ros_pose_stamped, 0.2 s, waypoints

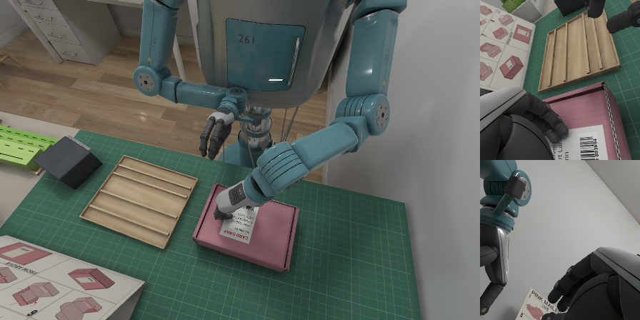R 404 -90 163, 92 -14 -37, 35 -14 92, 13, tips 15 33 124, 21 60 125, 4 61 126. L 510 0 94, -7 14 -99, -40 90 16, 37, tips 16 -21 124, 21 -74 125, 4 -73 125. Base. Camera 688 27 630, -51 -7 -86, -16 99 1
right_pose: {position: {x: 0.4036, y: -0.0897, z: 0.1634}, orientation: {x: 0.651, y: 0.512, z: 0.385, w: 0.408}}
right_gripper: {position: 0.0131}
right_thumb: {thumb_x: 0.0151, thumb_y: 0.0326, thumb_z: 0.1244}
right_index: {index_x: 0.0212, index_y: 0.0602, index_z: 0.1249}
right_middle: {middle_x: 0.0039, middle_y: 0.0611, middle_z: 0.1257}
left_pose: {position: {x: 0.5104, y: -0.0005, z: 0.0938}, orientation: {x: 0.209, y: -0.975, z: -0.077, w: 0.019}}
left_gripper: {position: 0.0374}
left_thumb: {thumb_x: 0.0155, thumb_y: -0.0209, thumb_z: 0.1243}
left_index: {index_x: 0.0209, index_y: -0.0735, index_z: 0.1254}
left_middle: {middle_x: 0.0040, middle_y: -0.0732, middle_z: 0.1253}
base: {forward: 0.0000, left: 0.0000, turn_left: 0.000}

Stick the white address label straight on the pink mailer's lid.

right_pose: {position: {x: 0.4033, y: -0.0888, z: 0.1636}, orientation: {x: 0.651, y: 0.512, z: 0.385, w: 0.408}}
right_gripper: {position: 0.0137}
right_thumb: {thumb_x: 0.0152, thumb_y: 0.0326, thumb_z: 0.1245}
right_index: {index_x: 0.0212, index_y: 0.0603, index_z: 0.1249}
left_pose: {position: {x: 0.5104, y: -0.0005, z: 0.0818}, orientation: {x: 0.205, y: -0.976, z: -0.078, w: 0.015}}
left_gripper: {position: 0.0376}
left_index: {index_x: 0.0210, index_y: -0.0727, index_z: 0.1254}
left_middle: {middle_x: 0.0040, middle_y: -0.0730, middle_z: 0.1252}
base: {forward: 0.0002, left: 0.0002, turn_left: -0.001}
